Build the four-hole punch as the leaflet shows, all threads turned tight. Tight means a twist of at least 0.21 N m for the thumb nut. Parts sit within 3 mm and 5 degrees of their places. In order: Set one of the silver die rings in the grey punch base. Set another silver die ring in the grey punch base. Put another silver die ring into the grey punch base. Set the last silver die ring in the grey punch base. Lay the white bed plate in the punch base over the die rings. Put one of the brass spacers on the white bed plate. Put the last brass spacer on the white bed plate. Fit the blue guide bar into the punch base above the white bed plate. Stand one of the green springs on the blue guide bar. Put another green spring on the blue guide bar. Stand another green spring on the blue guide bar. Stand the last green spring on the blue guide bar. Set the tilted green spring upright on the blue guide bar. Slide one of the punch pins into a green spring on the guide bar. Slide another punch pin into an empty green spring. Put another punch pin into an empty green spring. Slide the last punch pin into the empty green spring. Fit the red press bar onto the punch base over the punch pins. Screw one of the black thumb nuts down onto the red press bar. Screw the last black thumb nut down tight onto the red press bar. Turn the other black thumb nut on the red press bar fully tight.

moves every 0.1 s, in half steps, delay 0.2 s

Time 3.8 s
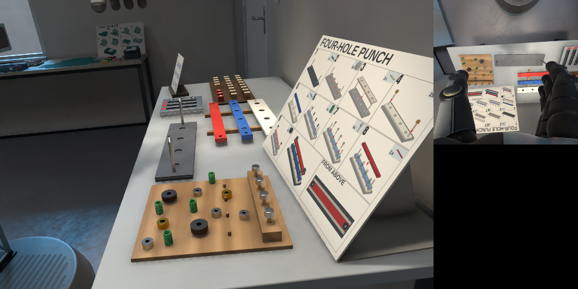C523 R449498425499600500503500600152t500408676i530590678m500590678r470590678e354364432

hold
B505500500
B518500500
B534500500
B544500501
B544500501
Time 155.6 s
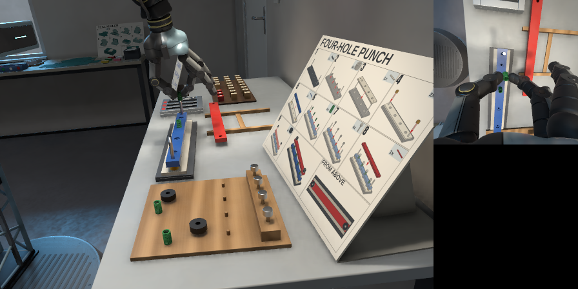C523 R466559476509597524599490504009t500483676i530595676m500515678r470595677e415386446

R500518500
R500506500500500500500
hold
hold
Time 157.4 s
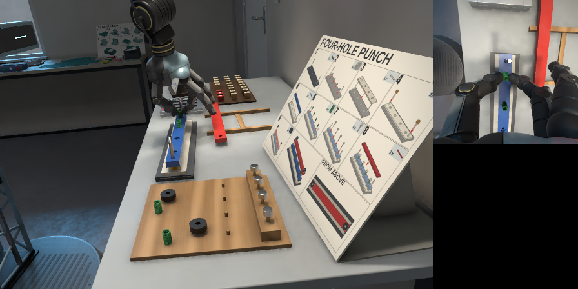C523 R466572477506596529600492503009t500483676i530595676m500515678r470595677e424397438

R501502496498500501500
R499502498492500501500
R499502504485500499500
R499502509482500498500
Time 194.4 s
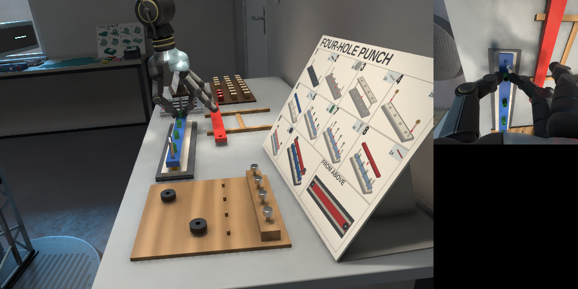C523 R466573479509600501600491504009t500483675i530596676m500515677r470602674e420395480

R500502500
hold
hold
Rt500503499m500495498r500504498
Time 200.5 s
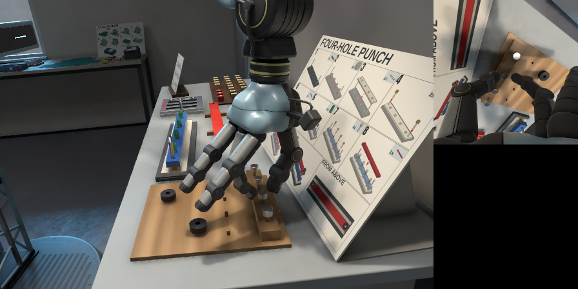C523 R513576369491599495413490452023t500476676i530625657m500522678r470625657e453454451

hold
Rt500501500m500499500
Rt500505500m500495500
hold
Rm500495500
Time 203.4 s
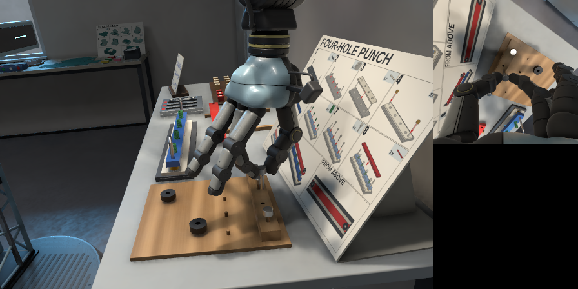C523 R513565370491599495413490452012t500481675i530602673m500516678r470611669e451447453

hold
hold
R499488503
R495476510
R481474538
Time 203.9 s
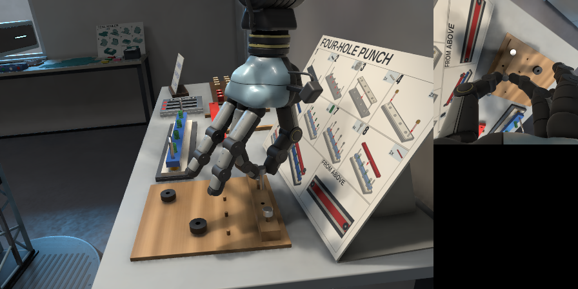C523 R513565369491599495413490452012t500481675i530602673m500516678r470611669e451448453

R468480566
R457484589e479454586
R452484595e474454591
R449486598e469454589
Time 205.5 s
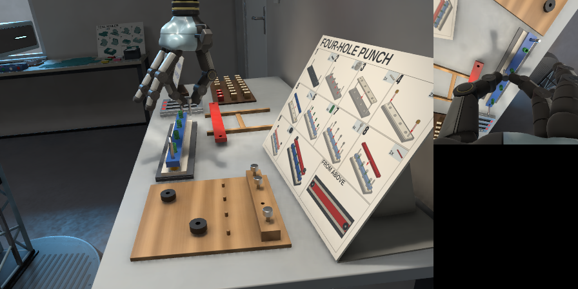C523 R476551442492600495413490453012t500481675i530601673m500516678r470611669e416411513

R468500566
R479518539
R491534518
R497532503
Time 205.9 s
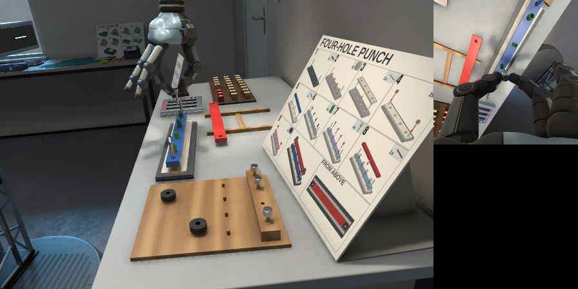C523 R467550458492600495413490452012t500481675i530601673m500516678r470611669e408408521

R500520500
R500508500
hold
hold
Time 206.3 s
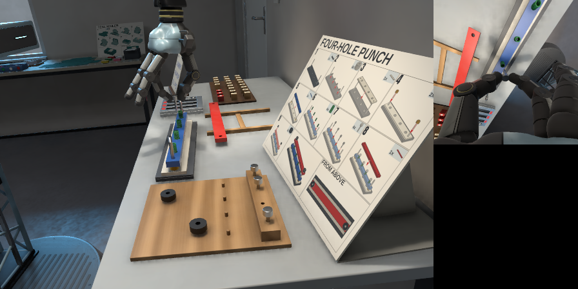C523 R467556459491599495413490452012t500481675i530601673m500516678r470611669e410410521

hold
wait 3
R501510497
R502520495502500499500
R502524495e515516499
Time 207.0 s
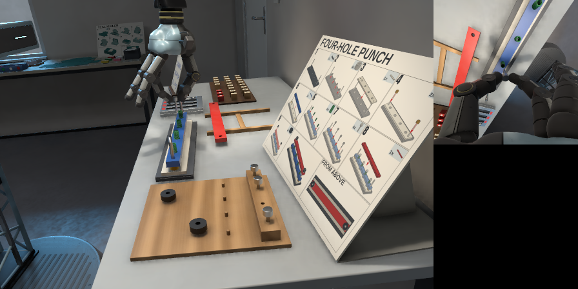C523 R467556459491599495413490452012t500481675i530601673m500516678r470611669e410410521

R501522497
R500520500
R500520500
R499522498
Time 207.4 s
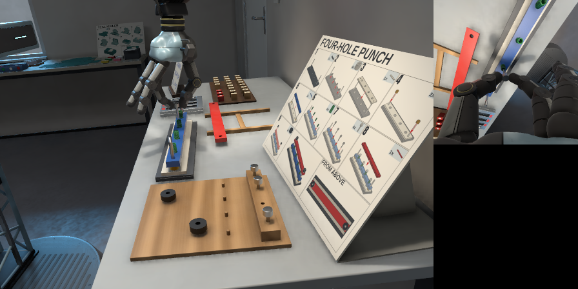C523 R467561459491600496413490452012t500481675i530601673m500516678r470611669e413413521

R500524500
R500520500
R500514500
R500510500
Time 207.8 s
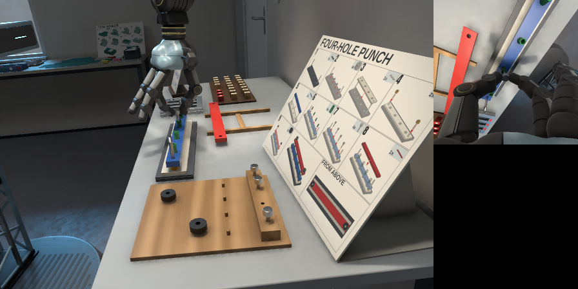C523 R467566459491600496413490452012t500481675i530601673m500516678r470611669e415416521

R500508500
hold
hold
R499500498
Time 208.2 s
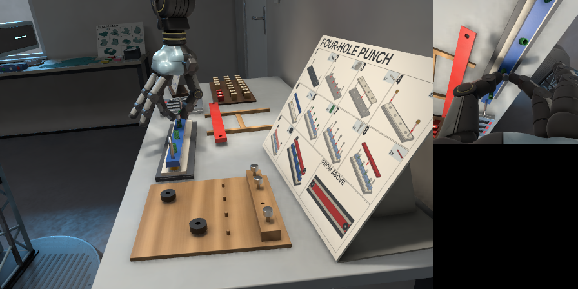C523 R467569459491600496413490452012t500481675i530601673m500516678r470611669e416418520

hold
R500500500
hold
R500500500
R500504500
R500506500
R500506500
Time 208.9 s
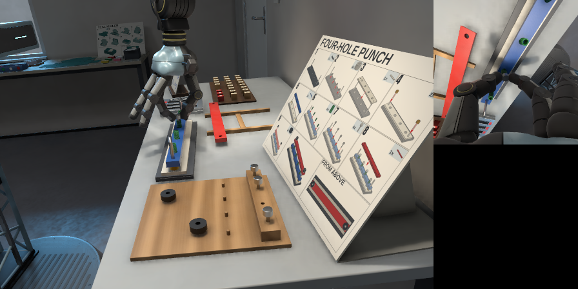C523 R467569459491600496413490452012t500481675i530601673m500516678r470611669e417418520

R499504498t500502499m500497499
Rt500500499m500499500
Rt500499500m500501500
Rt500499500
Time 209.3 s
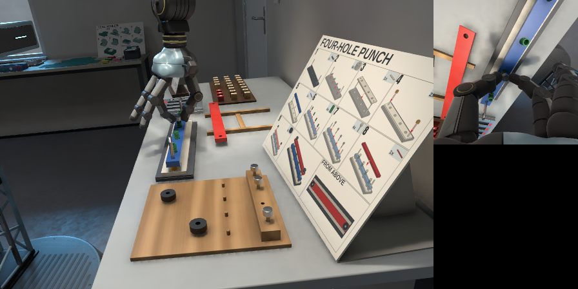C523 R467570458491600496413490452012t500481675i530601673m500516678r470611669e417419520

Rt500499500m500501500
Rt500498500m500501500
Rt500496500m500503500
Rt500497500
R500500500i500510494m500503500r500506495
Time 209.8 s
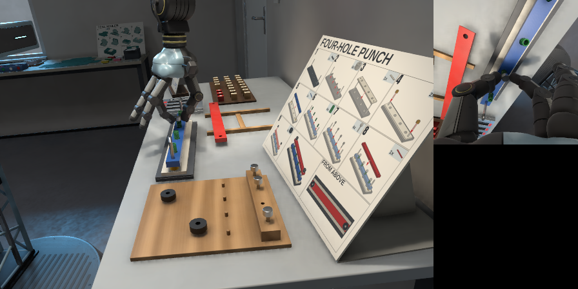C523 R467570458491600496413490452016t500479675i530601673m500518678r470611669e417419520

Ri500516490m500503500r500510492
Ri500516489m500502500
Ri500513490r500509493
R500500500t500500501i500509493r500505496
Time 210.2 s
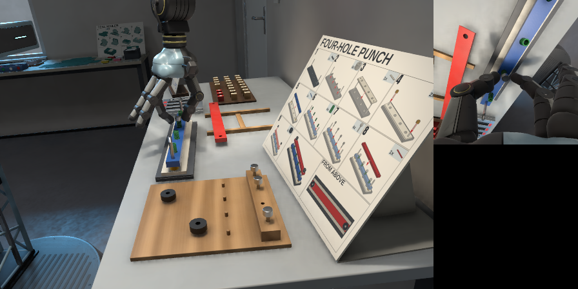C523 R467570458491600496413490452022t500476675i530613666m500521678r470614666e417419520

Rr500505496
Rr500505495
R500494500i500501499
R500482500r500504496
R506468492500502500500r500503497
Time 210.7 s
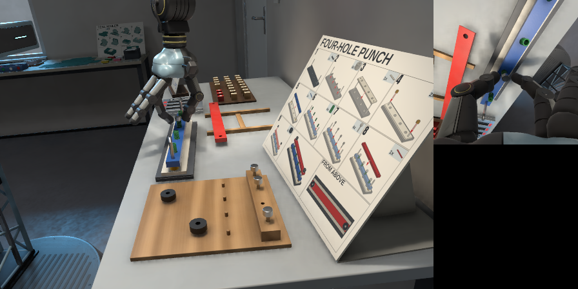C523 R467570458491600496413490452023t500476676i530624658m500522678r470621660e417419520

R514456478500504500500r500503497
R529462456500506500500
R546480431500510500500r500503497e537520466
R556498417501514502500r500503497
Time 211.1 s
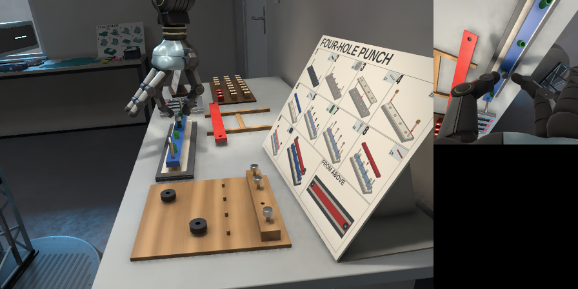C523 R469564457491600496412491454023t500476676i530625657m500522678r470619662e416415519

R561502413501514502500r500503497
R559500414500512500500r500503497
R559500414499512498500r500504496
R559502414499514498500e549540445
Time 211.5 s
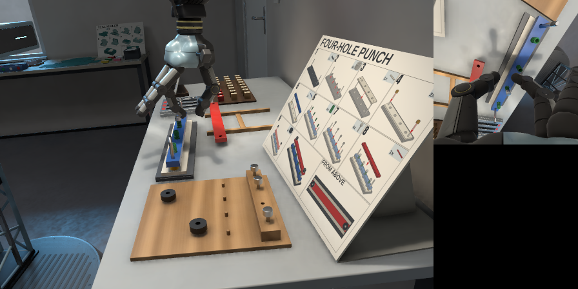C523 R480562440490599497408489462023t500476676i530625657m500522678r470617664e426421510

R559500414499514498500r500506495
R559500414499514498500
R559500412499514498500
R557502415499512498500r500505496
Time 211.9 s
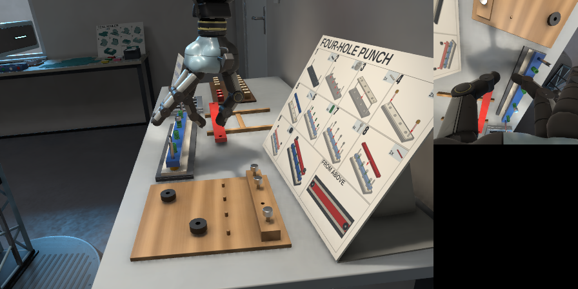C523 R495562420490599497405489472023t500476676i530625657m500522678r470616664e439432493

R555502420500512500500r500505496
R549504428499512498500r500505496e530544439
R542510439499510498500r500504496
R530520458499506498500
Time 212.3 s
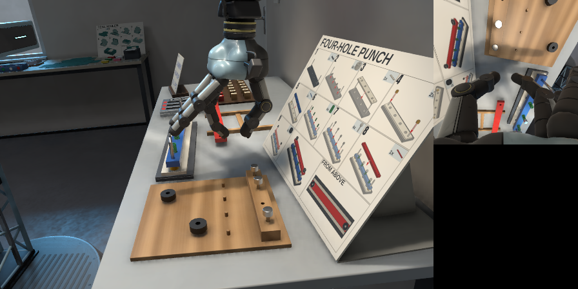C523 R505562404489599498403489480023t500476676i530625657m500522678r470620661e445438481

R516530478
R502532495
R501522502
R500512500
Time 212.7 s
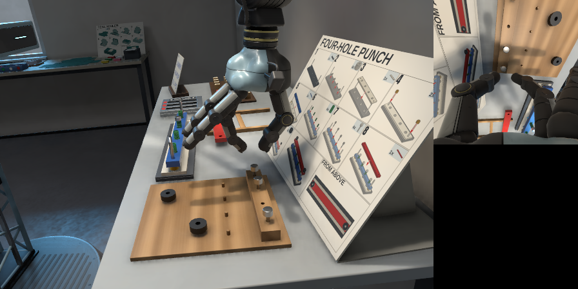C523 R512566394489599499402489486023t500476676i530625657m500522678r470624657e450447472

hold
hold
hold
hold
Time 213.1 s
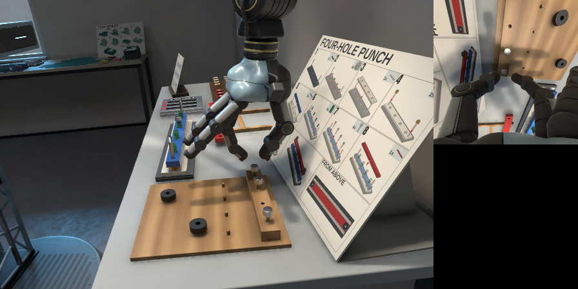C523 R512570394490599499402489485023t500476676i530625657m500522678r470624657e450448472

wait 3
R500512500
R500524500
R500530500
R501526502
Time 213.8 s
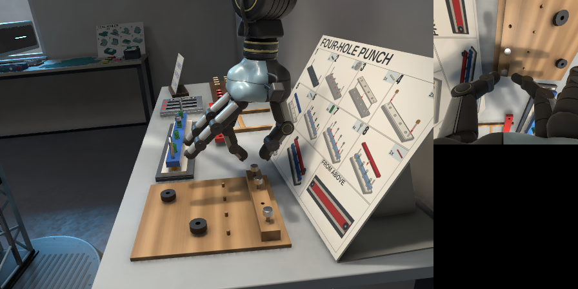C523 R512570394490599498402490485023t500476676i530625657m500522678r470624657e450449472

R499520503
R500514500
R499508498
hold
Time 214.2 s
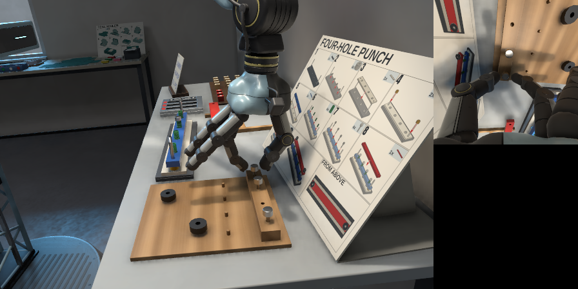C523 R512576394490599499402490485023t500476676i530625657m500522678r470624657e451452471

hold
Rt500502500m500499500
Rt500506500m500495500
hold
Rt500506500m500495500
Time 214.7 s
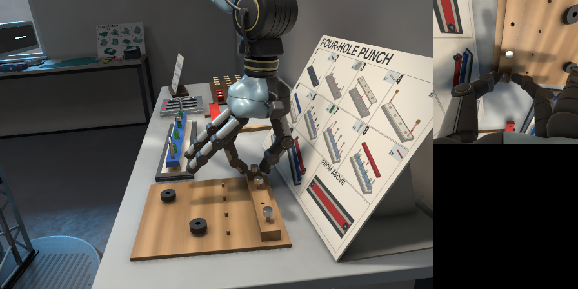C523 R512577394490599499402490485022t500476676i530625657m500522678r470624657e451452471

Rt500506500m500495500
Rt500502499m500497499
Rt500504498i500496504m500493497r500495504
Ri500493506m500492496r500493506
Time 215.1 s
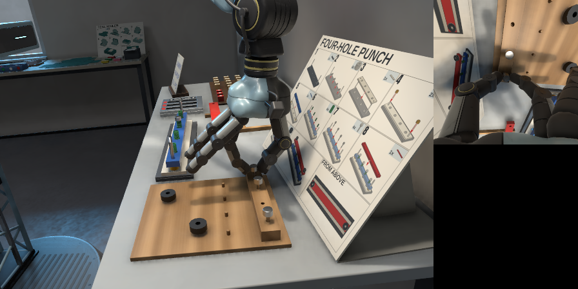C523 R512577394490599499402490485013t500482677i530625657m500518679r470624657e451452471

Rt500506498i500493506m500492497r500492506
Ri500492506r500492506
Ri500492506r500492506
Ri500492506r500492505
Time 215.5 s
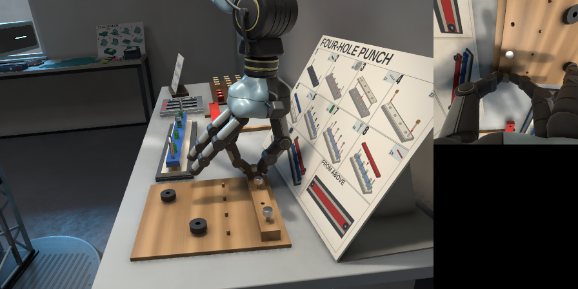C523 R512577394490599499402490485012t500482676i530619662m500516678r470618662e451452471

Ri500492505r500492505
R500498500r500492505
R500492500
R500484500t500506498i500495503r500494504
